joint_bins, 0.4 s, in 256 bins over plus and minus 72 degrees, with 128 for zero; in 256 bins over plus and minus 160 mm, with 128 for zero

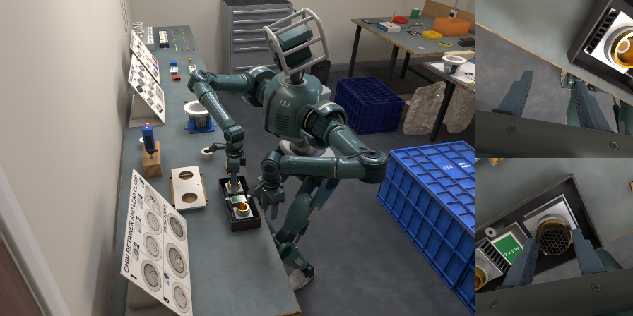R joints 108 1 -109 98 -74 70 127, 359 70 81, 0 0 -100, -57 -82 0, 45. L joints 116 72 -119 125 -86 82 47, 358 301 91, 0 0 -100, -7 -100 0, 53. Torso joints 326. Base. Camera 949 1037 971, -44 -70 -57, -85 53 0

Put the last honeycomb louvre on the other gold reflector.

133 146 124 139 129 127 142 103 132 128 132 128 133 134 127 122 128 128 128 128
